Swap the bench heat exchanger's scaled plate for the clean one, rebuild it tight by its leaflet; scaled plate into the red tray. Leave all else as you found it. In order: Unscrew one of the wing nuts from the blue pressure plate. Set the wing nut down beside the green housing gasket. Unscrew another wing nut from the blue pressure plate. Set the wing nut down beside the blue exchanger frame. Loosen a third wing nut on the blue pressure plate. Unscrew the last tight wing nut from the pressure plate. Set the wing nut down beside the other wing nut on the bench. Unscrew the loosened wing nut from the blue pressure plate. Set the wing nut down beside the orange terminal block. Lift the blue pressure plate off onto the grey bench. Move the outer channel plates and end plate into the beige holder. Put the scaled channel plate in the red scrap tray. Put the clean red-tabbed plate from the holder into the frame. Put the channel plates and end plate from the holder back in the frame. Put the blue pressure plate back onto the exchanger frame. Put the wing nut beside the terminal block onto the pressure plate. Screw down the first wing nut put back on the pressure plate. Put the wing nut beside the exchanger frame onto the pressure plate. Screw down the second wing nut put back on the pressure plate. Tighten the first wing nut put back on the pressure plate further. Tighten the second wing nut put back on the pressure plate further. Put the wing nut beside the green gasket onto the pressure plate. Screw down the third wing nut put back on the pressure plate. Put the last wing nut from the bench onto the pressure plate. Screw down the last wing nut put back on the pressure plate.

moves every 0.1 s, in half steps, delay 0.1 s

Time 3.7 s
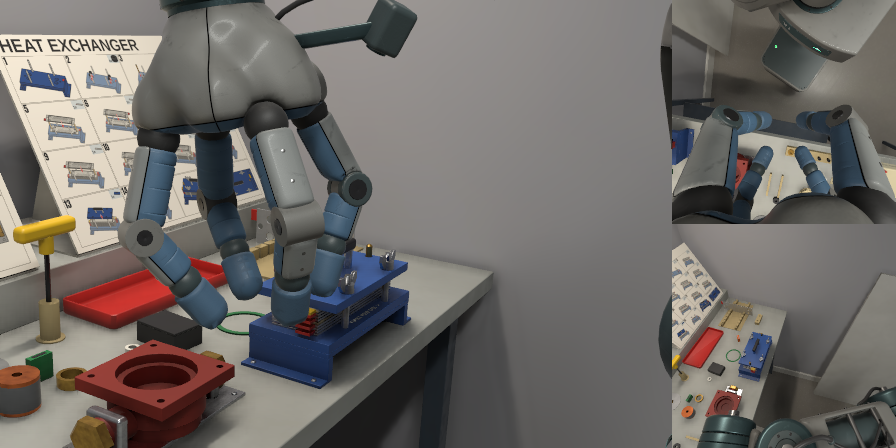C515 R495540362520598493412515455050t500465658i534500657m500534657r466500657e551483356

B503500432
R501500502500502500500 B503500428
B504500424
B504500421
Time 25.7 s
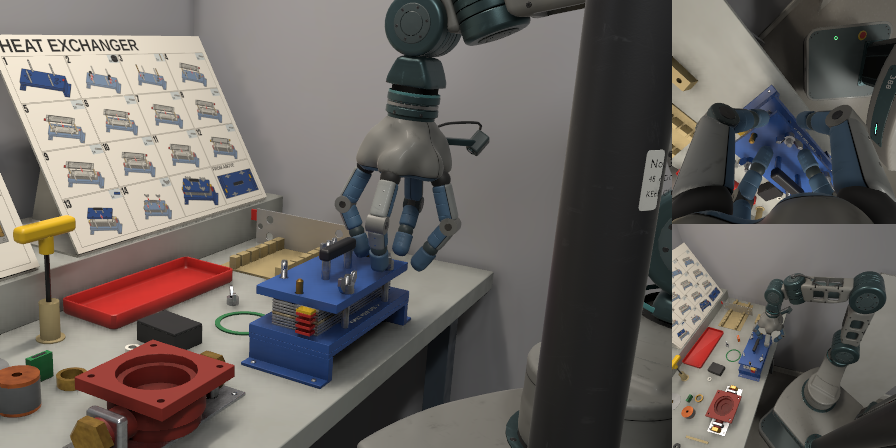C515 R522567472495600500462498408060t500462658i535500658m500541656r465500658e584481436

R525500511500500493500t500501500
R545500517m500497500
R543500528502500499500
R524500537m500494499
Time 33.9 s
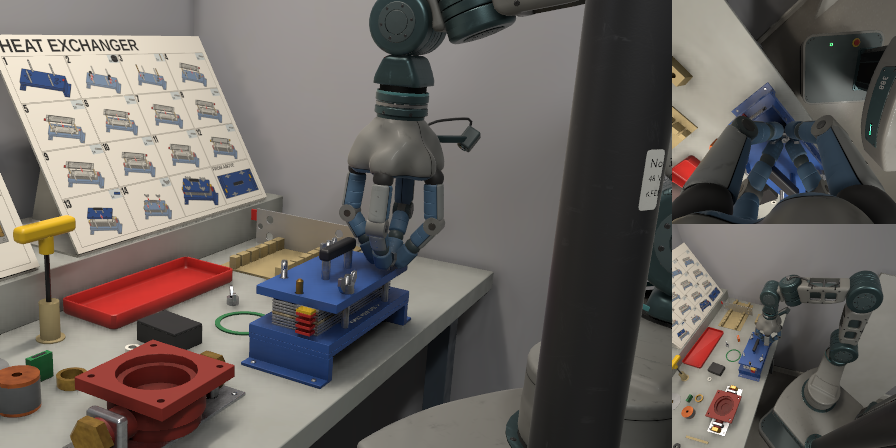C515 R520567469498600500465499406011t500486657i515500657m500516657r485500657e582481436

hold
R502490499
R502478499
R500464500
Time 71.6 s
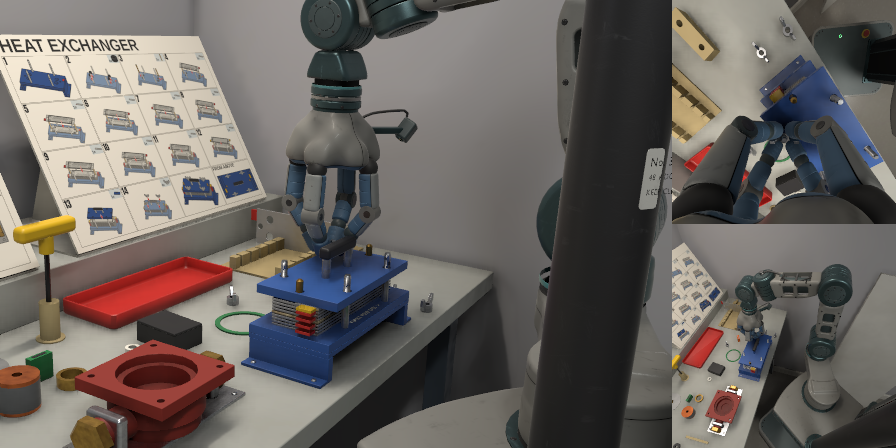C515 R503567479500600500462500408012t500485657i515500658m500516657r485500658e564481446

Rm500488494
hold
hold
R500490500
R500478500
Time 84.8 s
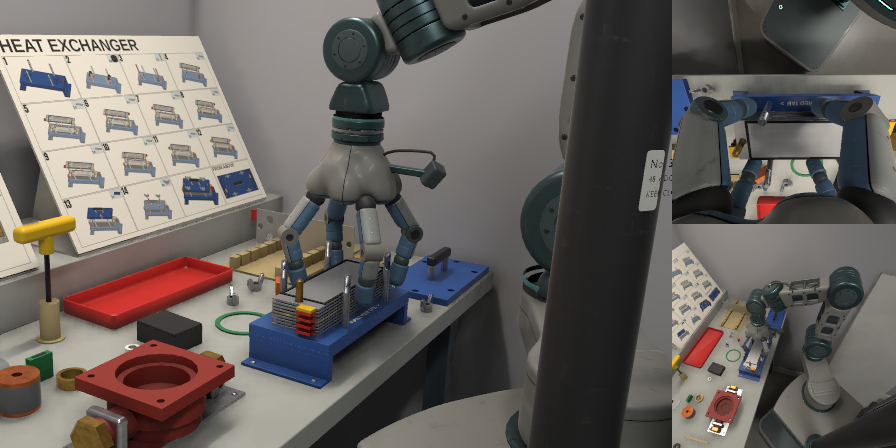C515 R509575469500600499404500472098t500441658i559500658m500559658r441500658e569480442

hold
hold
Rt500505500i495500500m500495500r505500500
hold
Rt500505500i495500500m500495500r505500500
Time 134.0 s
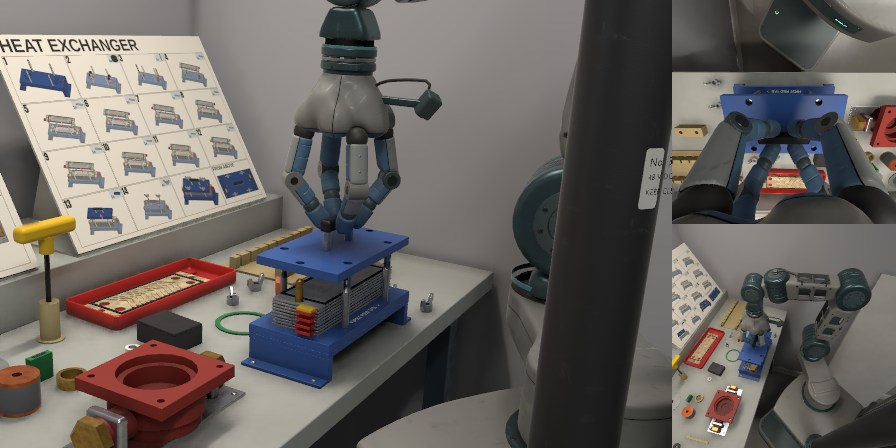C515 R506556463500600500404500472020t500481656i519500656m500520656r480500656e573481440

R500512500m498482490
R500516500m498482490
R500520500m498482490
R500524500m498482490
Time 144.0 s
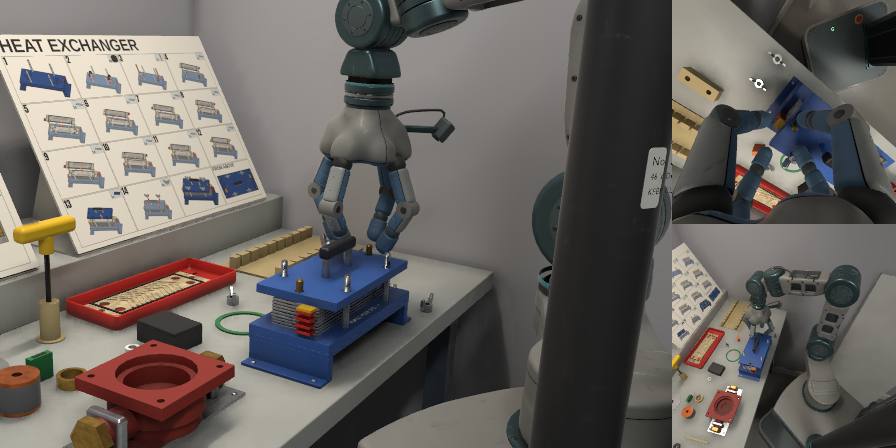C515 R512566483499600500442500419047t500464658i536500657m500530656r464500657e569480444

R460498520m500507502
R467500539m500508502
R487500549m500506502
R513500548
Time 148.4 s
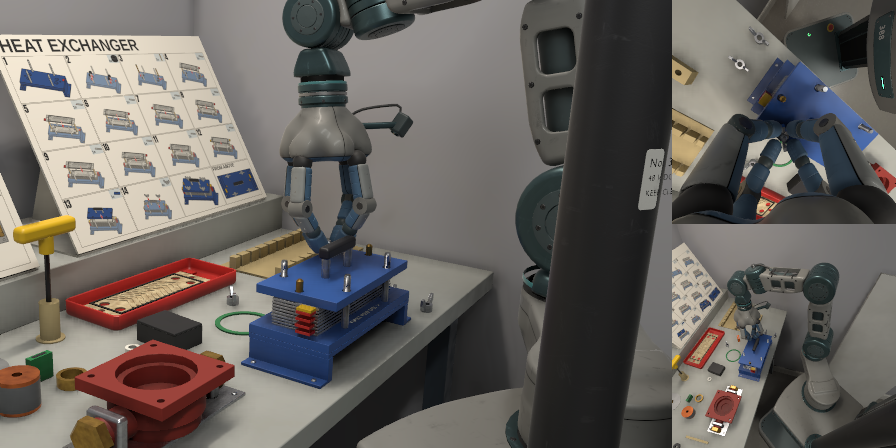C515 R503566479509599486442494419016t500483657i517500657m500518657r482500657e555482452

R500500500508584487500
R499500498511604485500
R499500498511608485500
R500500500510608483500t500501499i502500501
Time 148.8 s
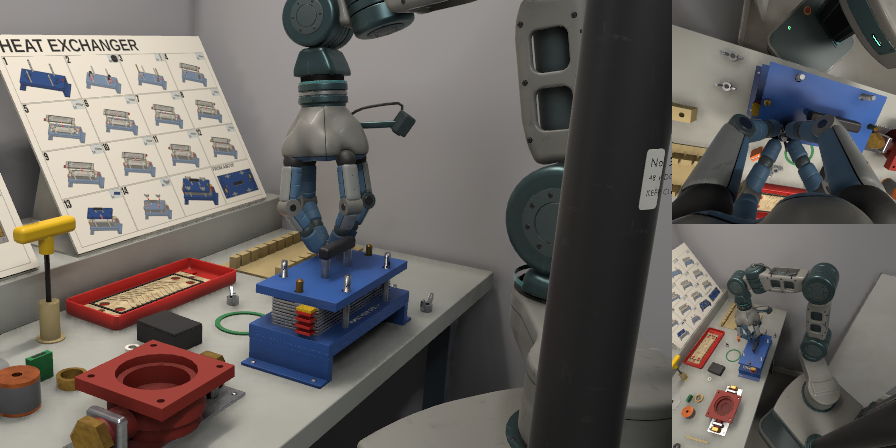C515 R503566479509598485410502456018t500482658i516500657m500518658r482500657e554482451

R500500500510608483500
R500500500510608483500
R500500500511608485500
R500500500511608485500t500502499
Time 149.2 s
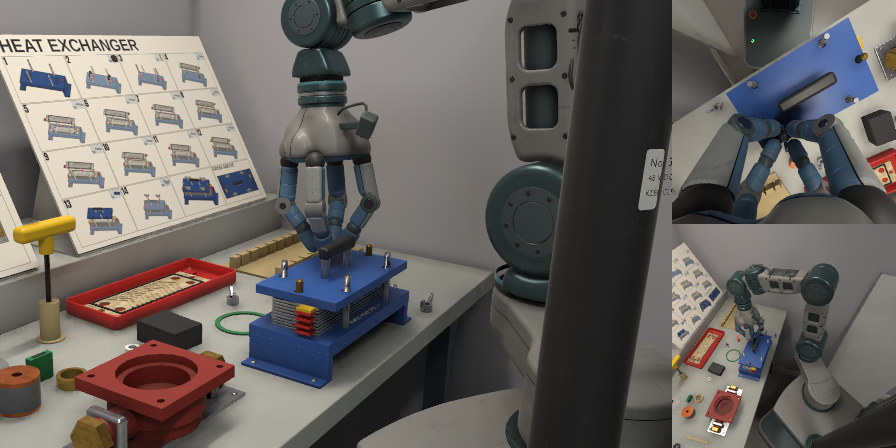C515 R503566479510598485406514533018t500481658i518500657m500518658r482500657e552481448

R500500500511610485500m500498500e494500492
R500500500510610483500
R499500498510608483500
R499500498511608485500m500498499
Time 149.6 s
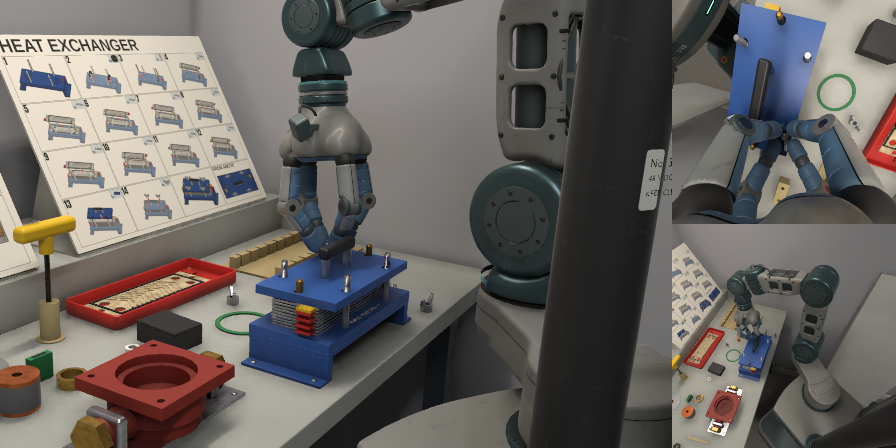C515 R503566479509598485459517590016t500483657i518500657m500518658r482500657e551481446

R502500499511608485500
R500500500511608485500
R500500500510608483500t500500501
R500500500510608483500t500499501m500497498
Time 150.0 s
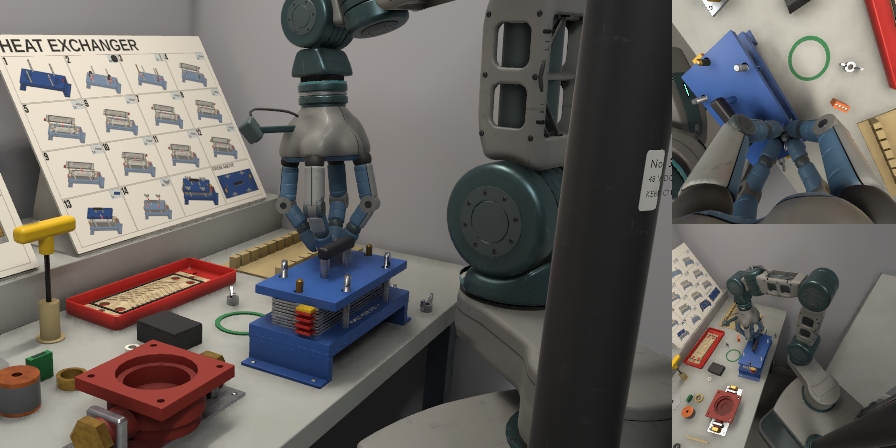C515 R503567479509599486536510593017t500483657i518500657m500519658r482500657e548480442

R500500500511602485500
R502500499507566490500
hold
Rr497500501
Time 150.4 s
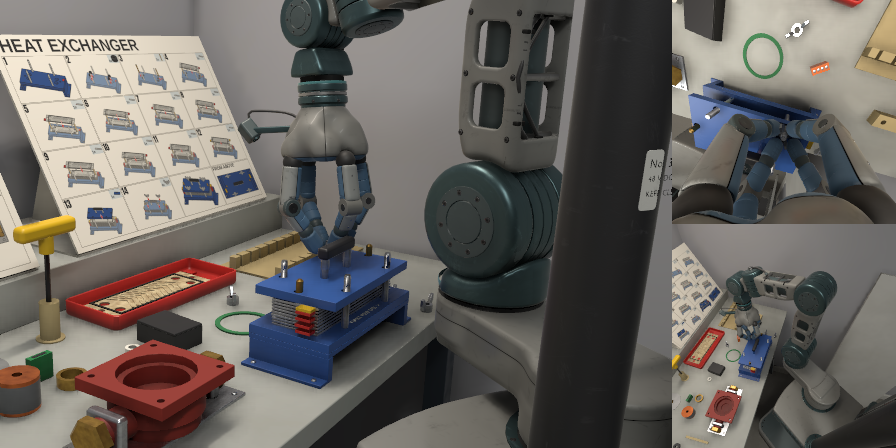C515 R503566479509599486587499550017t500482658i518500657m500518657r485500657e544480439

Rt500501499
R500498500500496500500t500499499i502500500m500500499r494500501
R500494500498476504500r493500502e512500509
R502488499498458507500t500498500i502500500m500501499r492500502
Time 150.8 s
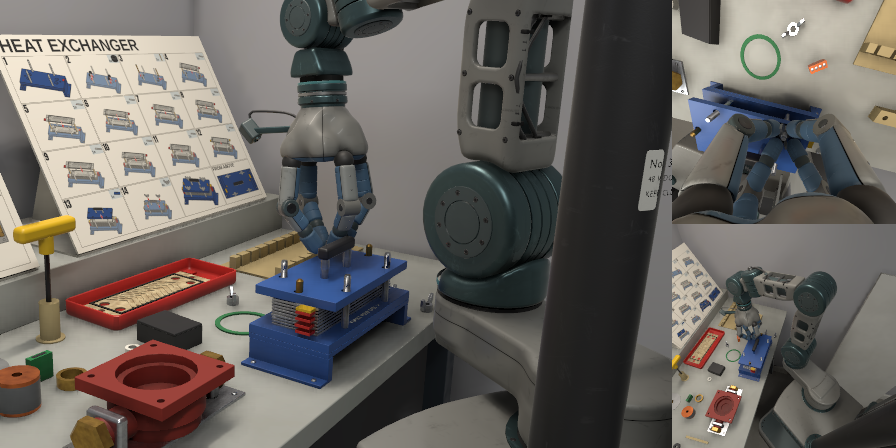C515 R503566479510598486587499549018t500481657i518500657m500518657r484500656e544480439

R502478499496468505500t500499500r493500502
R501470502498480504500t500496500i504500500m500505501r492500501
R510466510499454508500t500497500r498500500
R523464518498418514500r501500499
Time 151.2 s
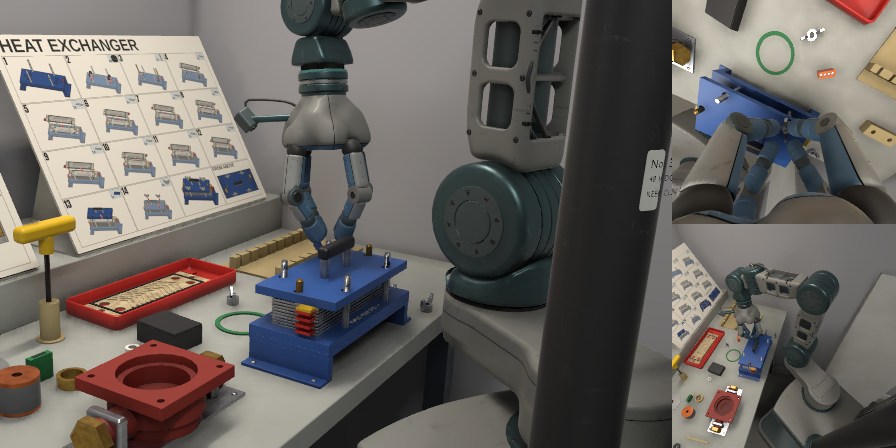C515 R503562479509599486574503567021t500479657i520500657m500519657r476500658e547480439

R535472527497398517500
R539486533496392515500
R542494536498392514500
R543498535498392514500
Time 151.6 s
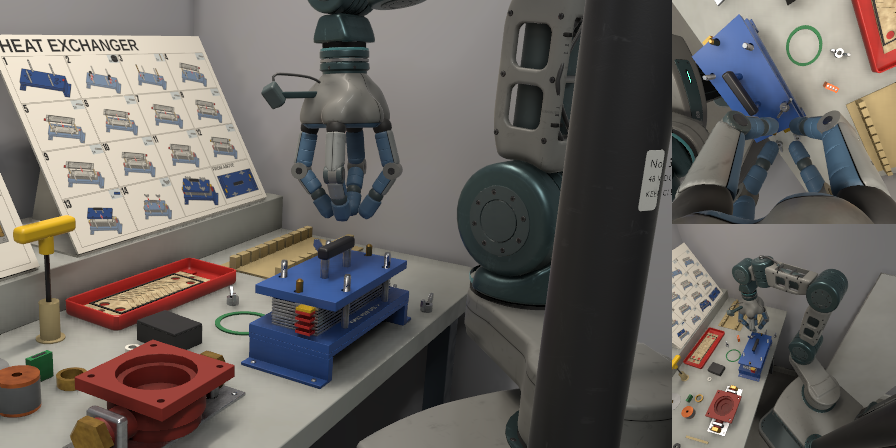C515 R509557484507599490516509598027t500477657i523500657m500523657r477500658e555480441

R543502535499392513500
R542506536501390512500
R539516533503390510500
R536528528502390509500
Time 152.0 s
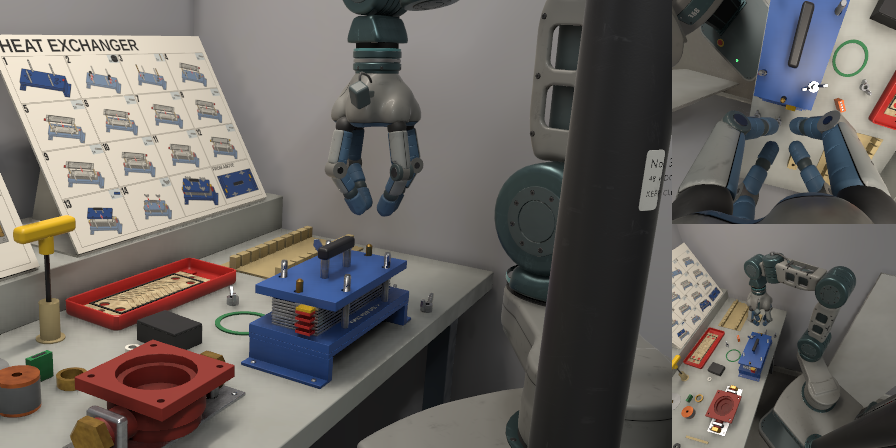C515 R518557492504600493441508580027t500477657i523500657m500523657r477500657e563480444

R528538521503392508500
R520546517503392508500
R512548509505396506500
R506544505505408504500
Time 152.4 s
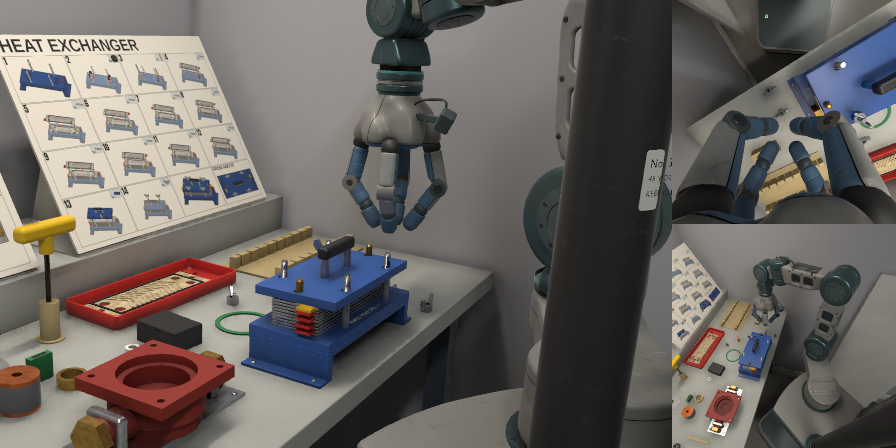C515 R524564497501600497401502514027t500477657i523500657m500523657r477500657e568481446

R501528502504444502500
hold
hold
R500500500500500500500
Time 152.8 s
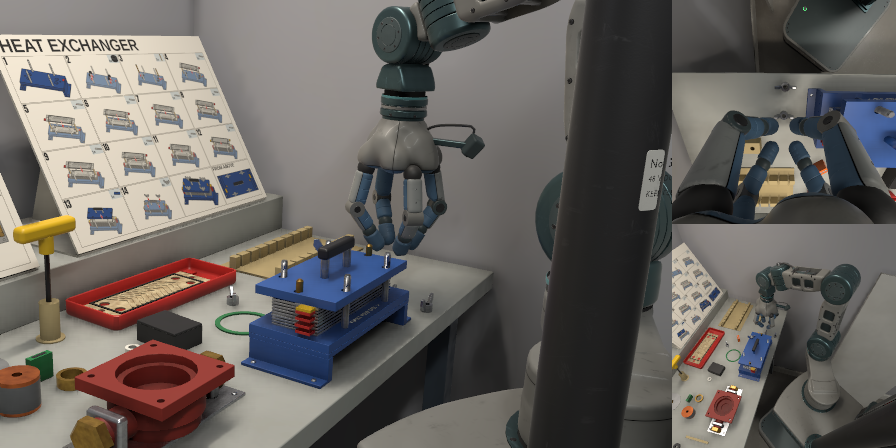C515 R525571498500600499404500471027t500477657i523500657m500523657r477500657e569481447

R500500500
hold
R500504500
R500526500
R502552499
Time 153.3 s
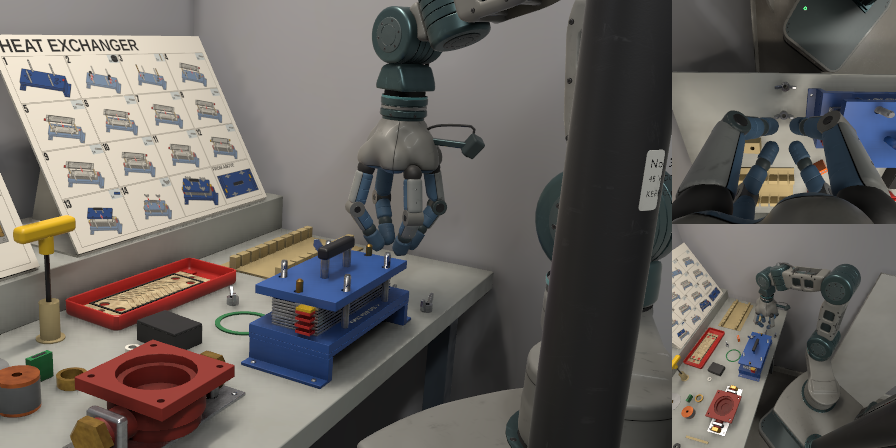C515 R524571498500600500404500471027t500477657i523500657m500523657r477500657e569481447

R502566499
R500566500
R500556500
R500544500
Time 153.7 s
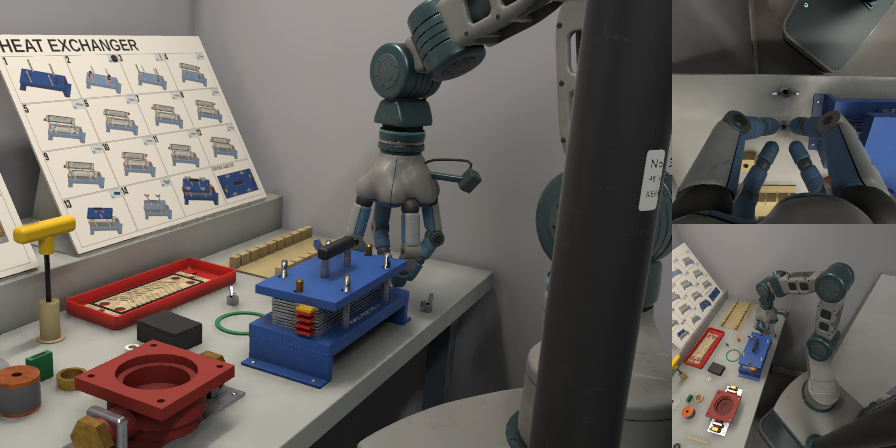C515 R525583498500600499404500471027t500477657i523500657m500523657r477500657e565482451

R502524499
R500508500
hold
hold
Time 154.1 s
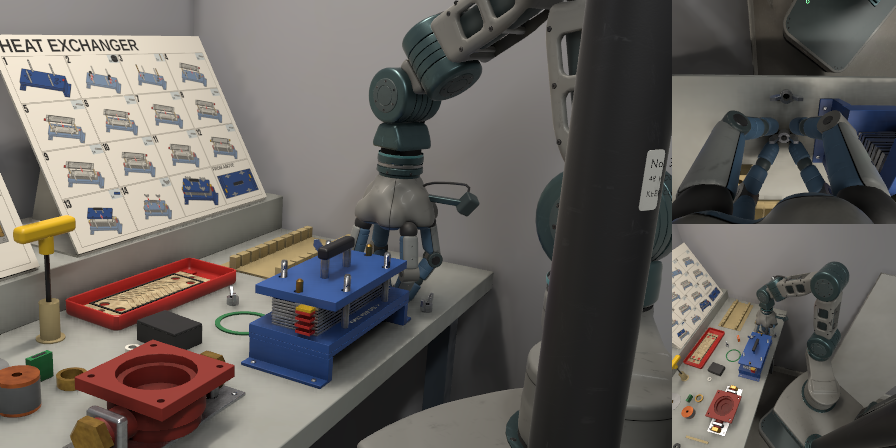C515 R525589498500600500404500471026t500477657i523500657m500523657r477500657e563482454

Rt500504500i495500500m500496500r504500500
hold
Rt500504500m500495500r504500500
Rt500504500i495500500m500495500r504500500
Rt500504500i496500500m500496500r504500500
Rt500504500i496500500m500496500r504500500
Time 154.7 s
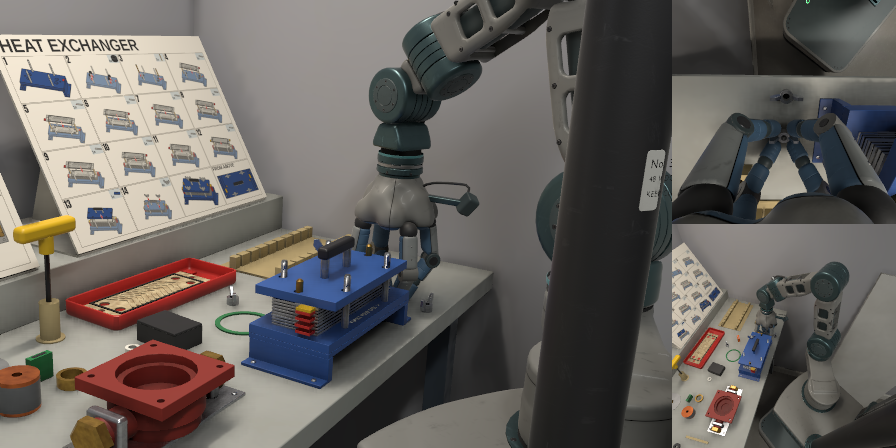C515 R525589498500600500404500471017t500482657i518500657m500518657r481500657e563482454

Rt500500501i495500500m500498500r504500500
Rt500501499i497500499m500497499r502500499
R500504500500500500500t500504497i493500496m500493496r507500496
Rt500508496i489500494m500488494r511500494
R500498500i489500494m500488494r512500494
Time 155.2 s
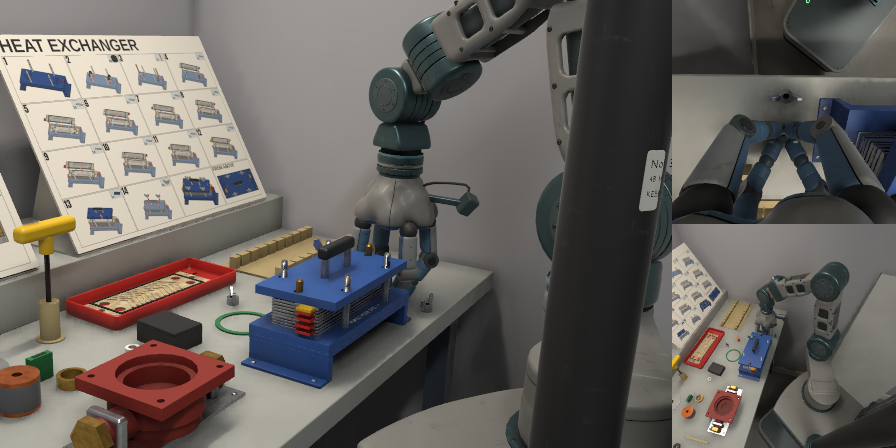C515 R525589498500600500404500471012t500484657i515500657m500515657r484500657e563482453

R502490499
R500476500
R500458500
R500458500
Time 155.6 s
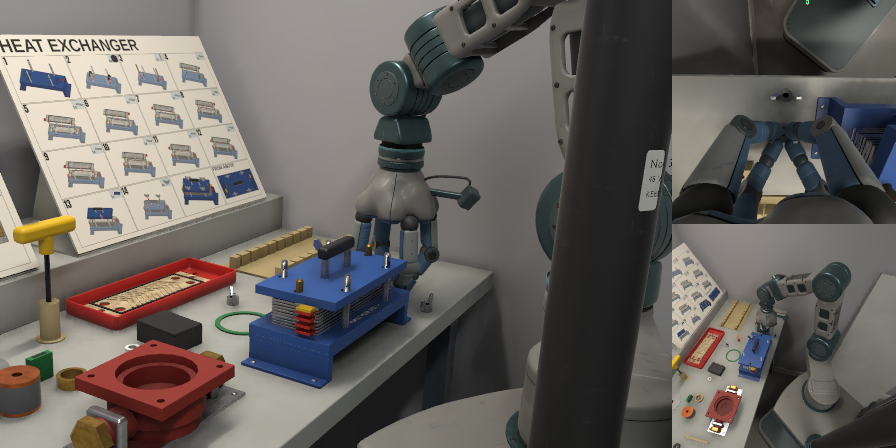C515 R525586498500600500404500471011t500485657i514500657m500515657r484500657e564482452

R500476500
hold
hold
hold
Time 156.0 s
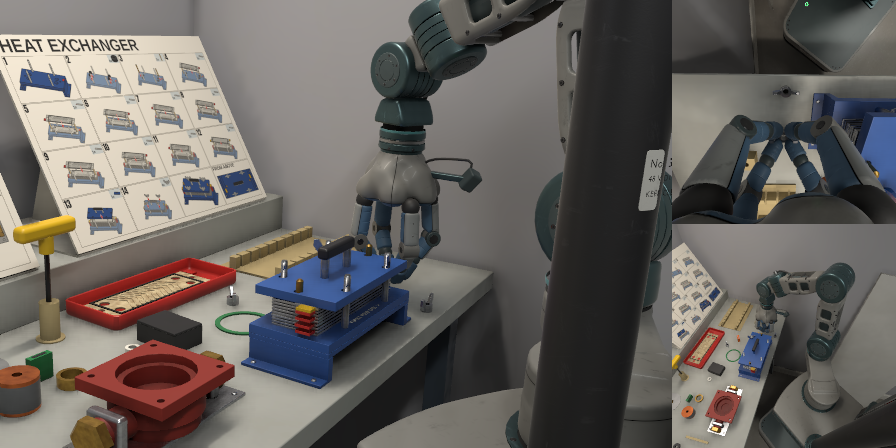C515 R525581498500600500404500471011t500485657i514500657m500515657r484500657e566481450

R499466498500492500500
R498430494500482500500
R493400480500474500500
R487392462500468500500
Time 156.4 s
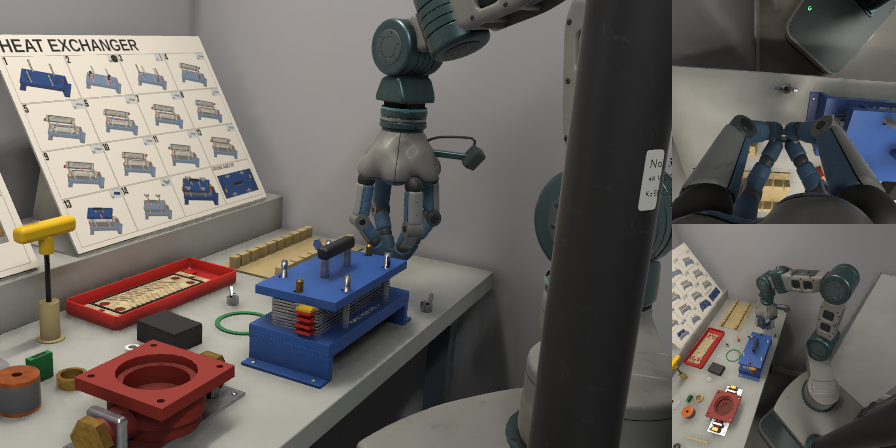C515 R524572497500600500407500463011t500485657i514500657m500515657r484500657e568481447

R476416431500466500500e536498461
R467450400499466498500e538500467
R461478382499466498500
R459494376499466498500
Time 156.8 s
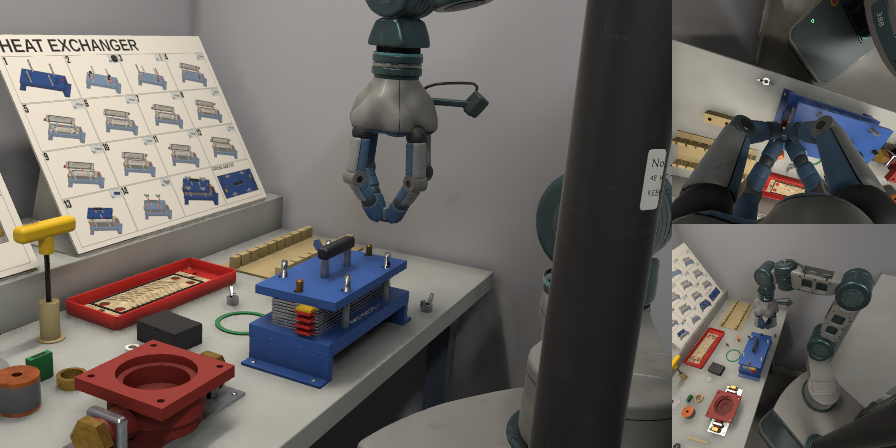C515 R519557481500600501418500442011t500485657i514500657m500515657r484500657e576480439

R459500374497464500500
R460504378497466500500
R466518393497470500500
R473532416497474500500
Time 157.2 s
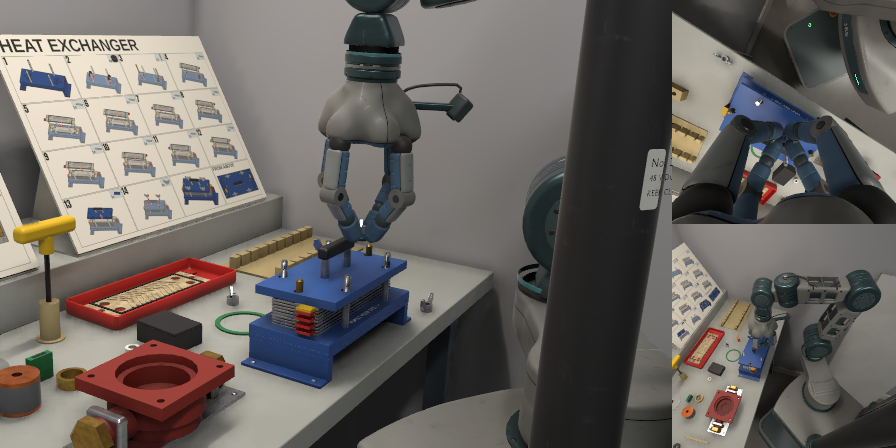C515 R511557456500600501435501424011t500485657i514500657m500515657r484500657e581482439

R484532452498484501500
R494524482
R500516497
R500512500t500505498i492500496m500492496r508500496
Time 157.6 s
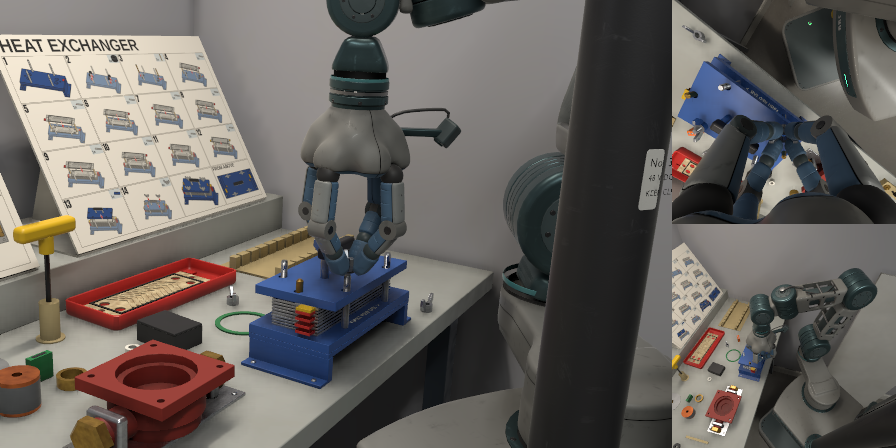C515 R508562447500600501442500418011t500485657i514500657m500515657r484500657e579482442

R500510500t500502499i497500499m500497499r503500499
R500512500t500499500i501500500m500501500r499500500
R500512500t500497500i503500500m500503500r497500500
R500510500t500496500i504500500m500504500r496500500
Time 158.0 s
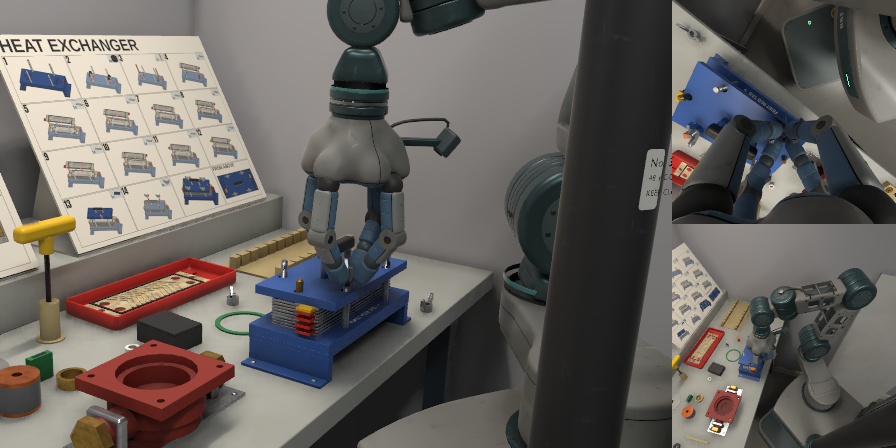C515 R508565447500600500442500418014t500484657i516500657m500516657r483500657e578482442

R500506500
Ri503500500m500503500
Rt500499500i502500500
Rt500499500i502500500r499500500
Rt500494500i507500500m500506500r494500500
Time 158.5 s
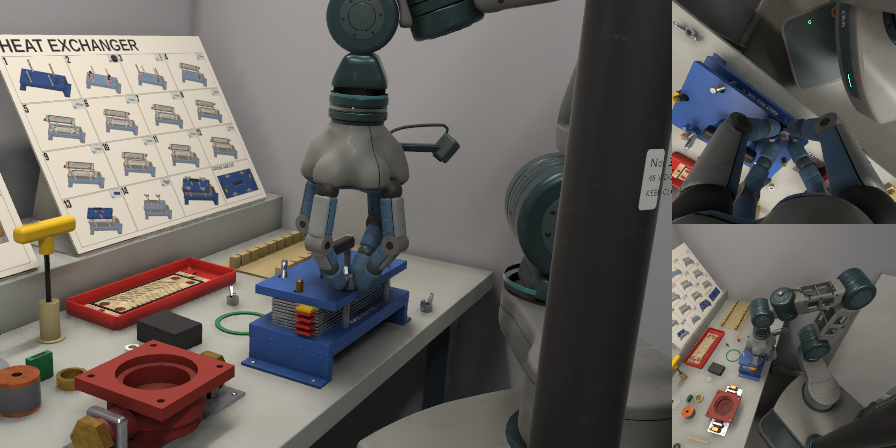C515 R508566447500600500442500418021t500480657i520500657m500520657r480500657e578482442

R496500495t500484500i516500500m500516500r485500500
R493500490
R491498487
R491498487
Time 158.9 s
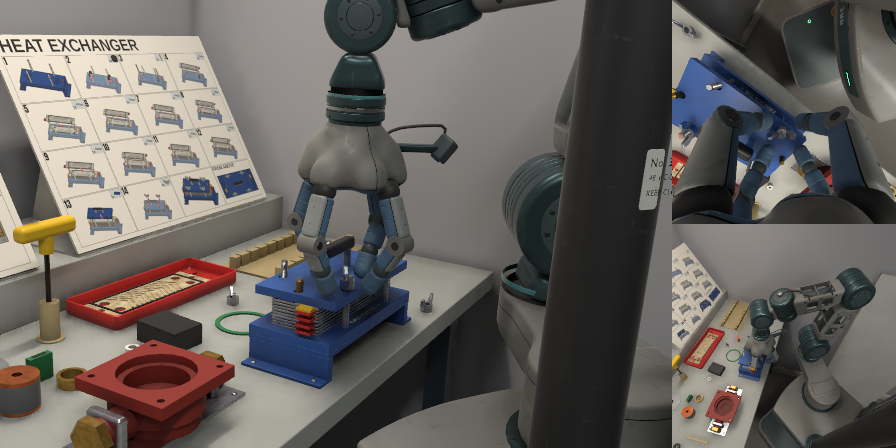C515 R507566446500600500442500418049t500466657i533500657m500533657r467500657e577482442

R493498488r498500500
R496500488499498498500
R506500481
R511500472500500500500
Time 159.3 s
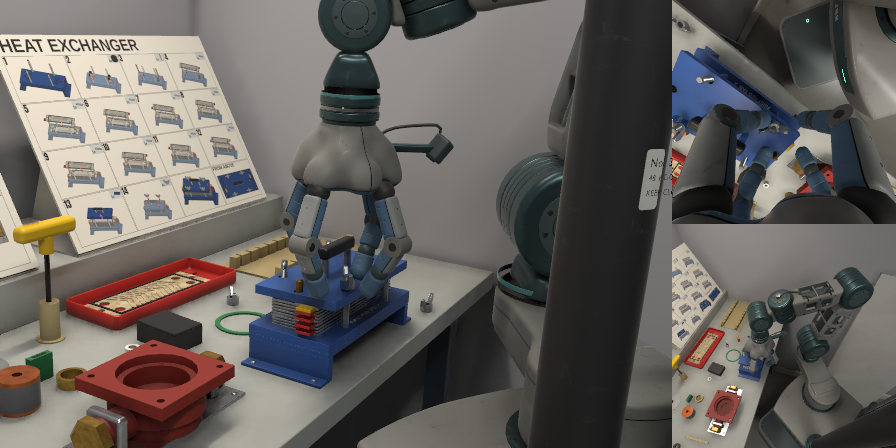C515 R506566443500600500443500418053t500464657i536500657m500536657r464500657e576482442

R502498462
R484500457
R467500472
R461502491
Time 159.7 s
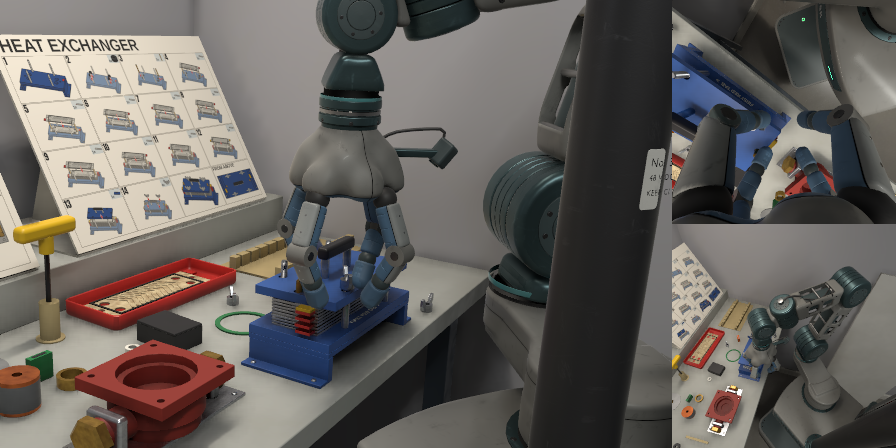C515 R506566435500600501442501418055t500462657i536500657m500536657r464500657e575482445

R463502514
R471504531t500503500
R489502545t500503500
R507502550
